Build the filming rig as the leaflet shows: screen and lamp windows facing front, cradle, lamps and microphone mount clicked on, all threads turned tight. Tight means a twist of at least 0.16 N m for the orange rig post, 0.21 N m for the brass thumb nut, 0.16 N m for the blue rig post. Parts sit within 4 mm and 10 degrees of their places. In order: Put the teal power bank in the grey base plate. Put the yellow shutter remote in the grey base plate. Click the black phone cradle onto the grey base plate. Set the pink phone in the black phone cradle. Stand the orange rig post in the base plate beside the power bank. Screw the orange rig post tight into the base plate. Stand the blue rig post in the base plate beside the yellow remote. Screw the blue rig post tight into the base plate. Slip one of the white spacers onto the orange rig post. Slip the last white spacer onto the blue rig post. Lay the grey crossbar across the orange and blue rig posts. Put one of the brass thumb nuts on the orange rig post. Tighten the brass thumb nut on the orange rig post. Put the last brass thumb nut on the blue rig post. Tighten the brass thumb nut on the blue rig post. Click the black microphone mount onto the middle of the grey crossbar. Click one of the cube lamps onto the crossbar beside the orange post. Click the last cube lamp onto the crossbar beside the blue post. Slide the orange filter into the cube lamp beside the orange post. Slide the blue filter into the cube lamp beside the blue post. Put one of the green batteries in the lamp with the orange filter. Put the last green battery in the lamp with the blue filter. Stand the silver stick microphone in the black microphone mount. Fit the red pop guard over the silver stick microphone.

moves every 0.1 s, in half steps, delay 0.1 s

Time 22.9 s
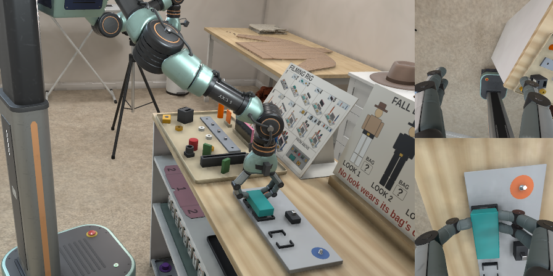C524 R545651496497600507596500529036t500475630i512528630m488529630e476554496 L467605709500600500562500421126t500575645i512426647m488426647e406573665

R498500501
R496504501
R496506501
R496506501t500512494i500491497m500491497
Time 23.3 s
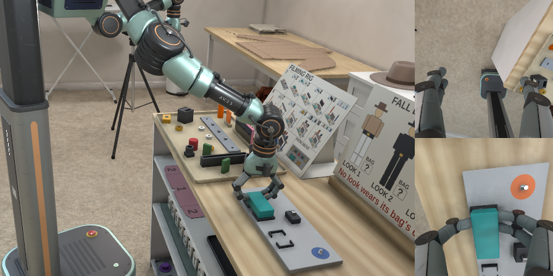C524 R545652496497600507596501529036t500475630i512528630m488529630e477555497 L468605709500600500562500421126t500575645i512426647m488426647e406573665

R498504501
R498504501
R496506501
hold
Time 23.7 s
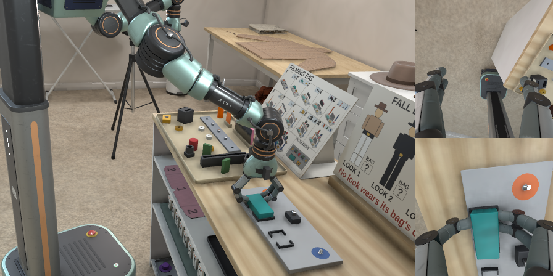C524 R545654496497600507596500529037t500475629i512528630m488529630e477556499 L467605709500600500562500421126t500575645i512426647m488426647e407573665

R498496501
Rt500513493i500490497m500489496
hold
hold
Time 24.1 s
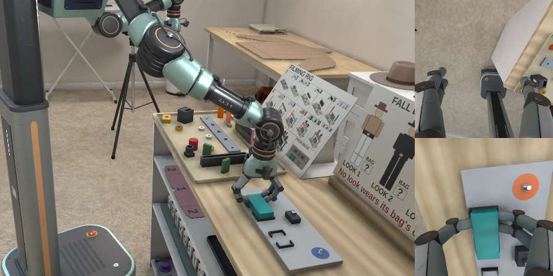C524 R545654496497600507596501529037t500474629i512528630m488529630e477556499 L468605709500600500562500421126t500575645i512426647m488426647e407573665

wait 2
R496498501t500512494i500491497m500491497
Rt500505498i500496499m500496499
Rt500499500i500500501m500500501
Rt500498500i500502500m500502500
Rt500497500i500503500m500503500
Rt500496500i500504501m500504502
Rt500493503i500505504m500505505
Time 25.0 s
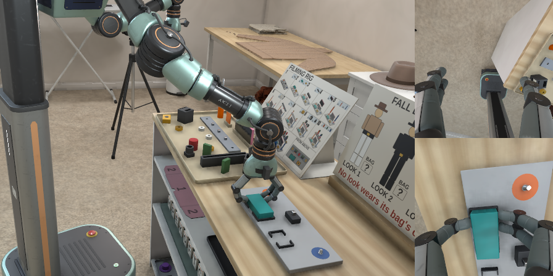C524 R545654496497600507596500529042t500472629i512530631m488531631e477556499 L468605709500600500562500421126t500575645i512426647m488426647e407573665

Ri500503503m500502503
hold
hold
Rm500500499
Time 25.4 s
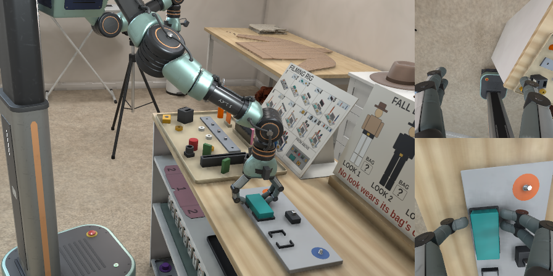C524 R545654496497600507596501529052t500465633i512534634m488534634e477556499 L468605709500600500562500421126t500575645i512426647m488426647e407573665

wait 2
R498474501498500499500
R499448502495500497500i500501501m500500501
R494424516493504496500
R489412536491512496500t500498502m500501502
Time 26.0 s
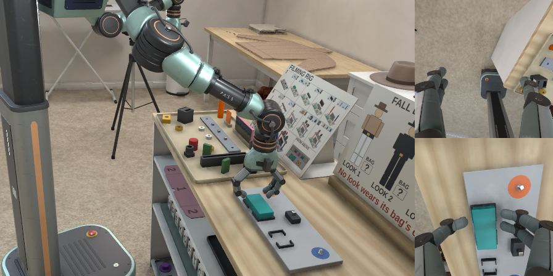C524 R545645497499600503596500528052t500465632i512535634m488534634e476547491 L468605709500600500562500421126t500575645i512426647m488426647e407573665

R479432574494522500500i500501501
R473466605498530501500t500498502i500502502m500502502
R471488622500536500500
R471502620500538500500t500498502i500502503m500502503
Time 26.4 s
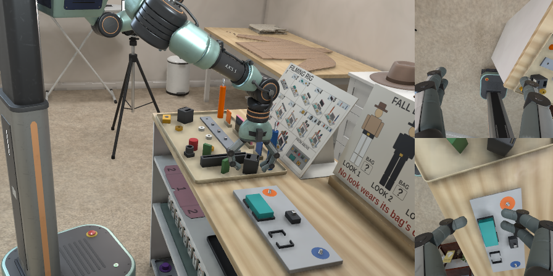C524 R541636517500600500600500508056t500463635i512537636m488536636e477540487 L467605709500600500562500421126t500575645i512426647m488426647e407573665

R468508617499538498500t500499502i500501502m500501502
R463510620499540498500t500498503i500501503m500502503
R461510621499540498500t500500501
R458508617498538499500t500499502i500501503m500502503
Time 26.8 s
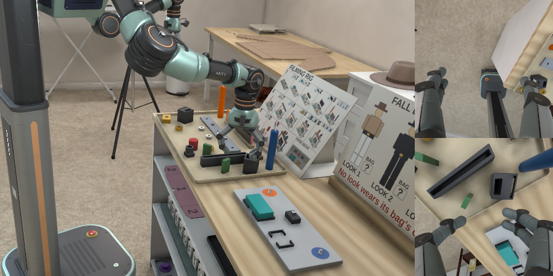C524 R534638543501600499598499479061t500461638i512539639m488539639e470561498 L467605708500600500562500421126t500575645i512426647m488426647e407573665

R456508618497538497500t500498502
R451510617496538495500t500497503i500502502m500501502
R448510614496538495500
R445510615496538495500t500498502i500502502m500501502
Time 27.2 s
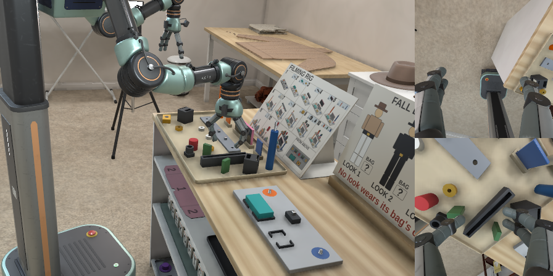C524 R524641568503600496588496452065t500458641i512541642m488540642e461580519 L468605709500600500562500421126t500575645i512426647m488426647e407573665

R442510612496538495500t500499502m500501502
R439510608496536493500t500499503i500501503m500502503
R441508603496534493500t500499502i500501502
R442508599496534493500i500501502
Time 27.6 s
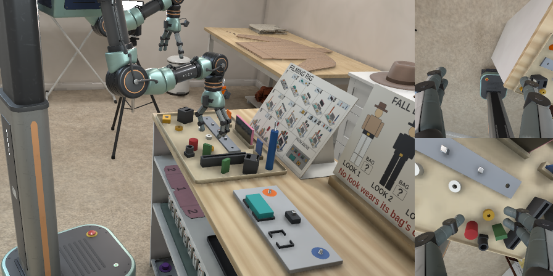C524 R512643591506600492571490430069t500456644i512543644m488543645e446590546 L467605709500600500562500421126t500575645i512426647m488426647e407573664

R455506577496526493500
R467506553498518494500
R484502525
hold
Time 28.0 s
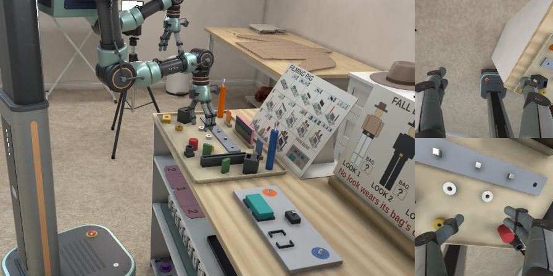C524 R505644604508599489560487421070t500456644i512543645m488543645e437590561 L467605709500600500562500421126t500575645i512426647m488426647e407573664

R499498498500500500500
hold
hold
B498507500
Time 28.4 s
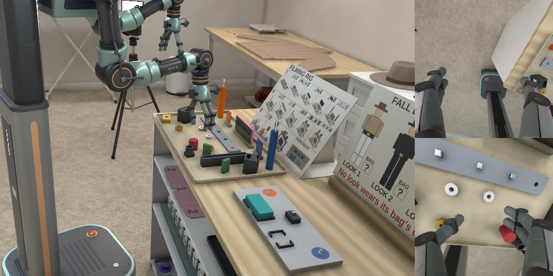C524 R505644604508599489560487421070t500456644i512543645m488543645e437590561 L467605709500600500562500421126t500575645i512426647m488426647e407574664

B496520500
B492535500
B490546500
B487554500
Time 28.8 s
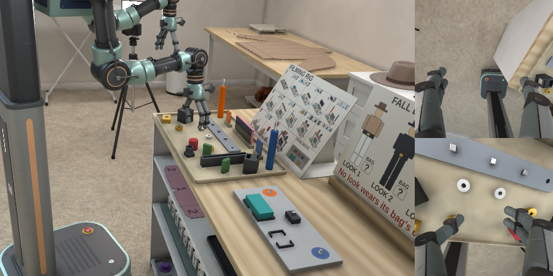C524 R495645612508599490560487421070t500456644i512543645m488543645e426590570 L458605716500600500562500421126t500575645i512426647m488426647e396574673

B487558501
B487554501
B489549500
B491539500
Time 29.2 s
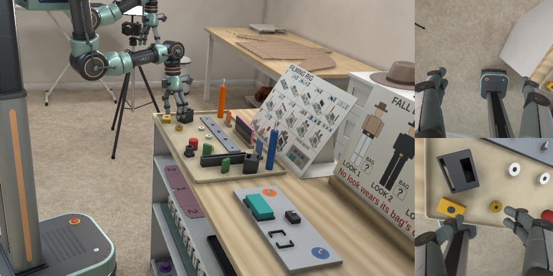C524 R475644628508599489560486421070t500456644i512543645m488543645e408590585 L437605733501600500562499421126t500575645i512426647m488426647e377573688

B495524500
hold
hold
hold
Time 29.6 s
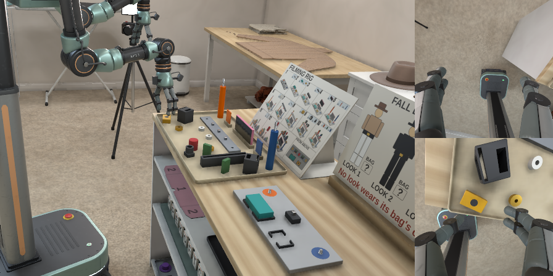C524 R470644632508599489560486421070t500456644i512543645m488543645e403590589 L433605737501600500562499421126t500575645i512426647m488426647e373573692

hold
hold
hold
hold
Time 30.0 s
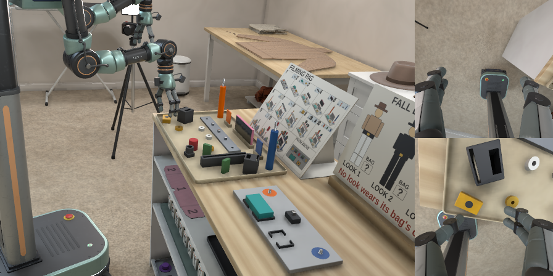C524 R471644632508599489560487421070t500456644i512543645m488543645e403590589 L433605737500600500562500421126t500575645i512426647m488426647e373574692

hold
hold
hold
hold
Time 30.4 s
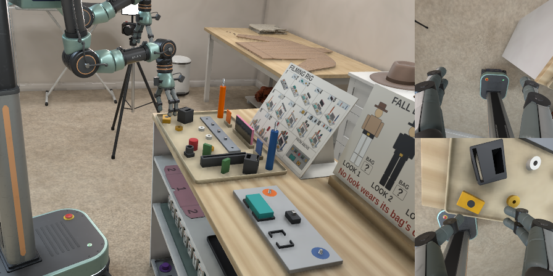C524 R471644632508599489560487421070t500456644i512543645m488543645e403590589 L433605736500600500562500421126t500575645i512426647m488426647e373573692

hold
hold
hold
hold
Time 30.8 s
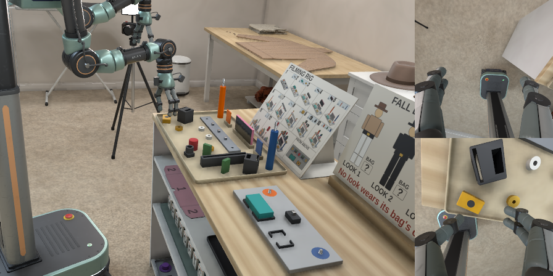C524 R471644632508599489560487421070t500456644i512543645m488543645e403590589 L433605737500600500562500421126t500575645i512426647m488426647e373573692

R499500498
hold
hold
R498498499
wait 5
R501516498
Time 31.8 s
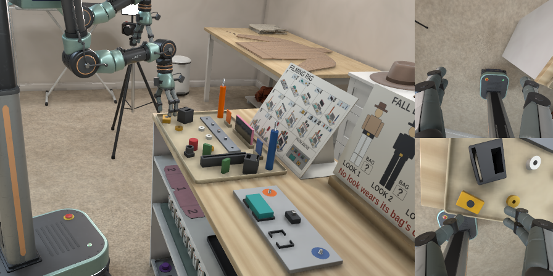C524 R471645631508599489560487421070t500456644i512543645m488543645e403590589 L433605737500600500562500421126t500575645i512426647m488426647e373574692

R503530495500502500500
R507526496
R510516497
R513506496
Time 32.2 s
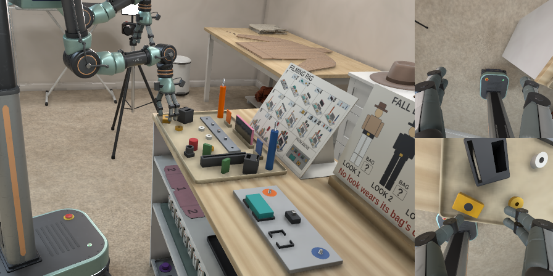C524 R473650631508599489559487421070t500456644i512543645m488543645e405590588 L433605737500600500562500421126t500575645i512426647m488426647e373573692

R515500494
R517500495t500501501
R517498495
R515494496
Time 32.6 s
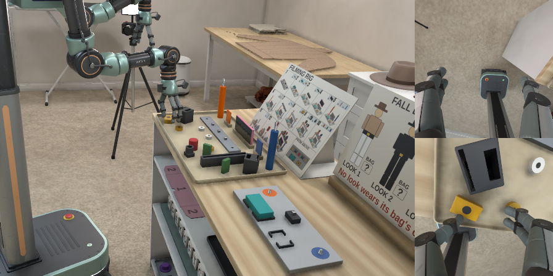C524 R475650630508599490560487421071t500455644i512543645m488543645e409590587 L433605737500600500562500421126t500575645i512426647m488426647e373573692

R509488495
R499478498
R494470500
R494478500
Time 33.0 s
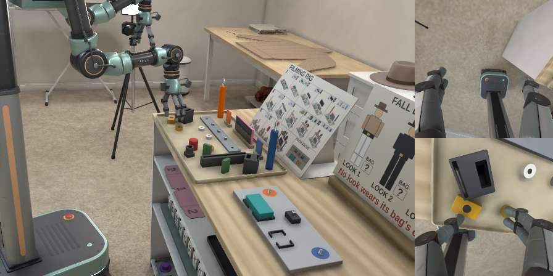C524 R477647630508599489559487421070t500456645i512543645m488543645e409590587 L433605737500600500562500421126t500575645i512426647m488426647e373574692

hold
hold
hold
hold
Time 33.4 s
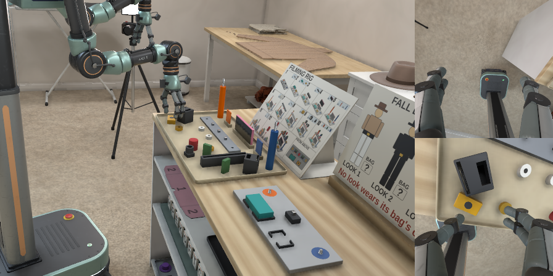C524 R477645630508599489559487421070t500456645i512543645m488543645e409590587 L433605737500600500562500421126t500575645i512426647m488426647e373574692

hold
hold
R497498503502504499500t500504493i500495493m500495493
R497500505504512501500
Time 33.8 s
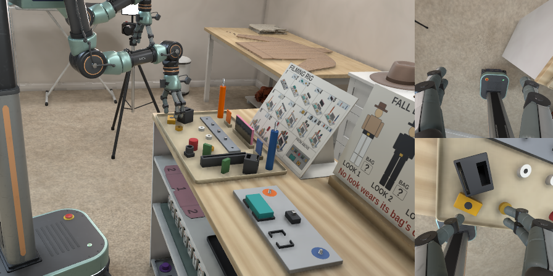C524 R477645630508599490559487420067t500457643i512542644m488541644e409590587 L433605737500600500562500421126t500575645i512426647m488426647e373574692

R497502511507524502500t500504493i500495493m500496493
R498504515509536502500t500503500i500499501m500499501
R497506519511546503500t500510499i500493500m500493500
R498506521512552505500t500501499i500500499m500500499
